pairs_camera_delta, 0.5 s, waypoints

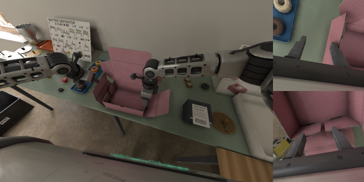R 55 46 525, -2 63 78, 29 -74 60, 64. L -250 -57 537, 11 19 98, 97 21 -15, 59. Base. Head 9 54. Camera 537, 0 -59 -81

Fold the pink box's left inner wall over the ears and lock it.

R: position x=+2 y=+9 z=+9 rotation rx=-0.5 ry=+0.2 rz=-0.2 grip=+2 | L: position x=+63 y=+27 z=+11 rotation rx=-0.4 ry=+0.2 rz=+0.1 grip=+24 | base forward=+0 left=+0 turn_left=+0.0
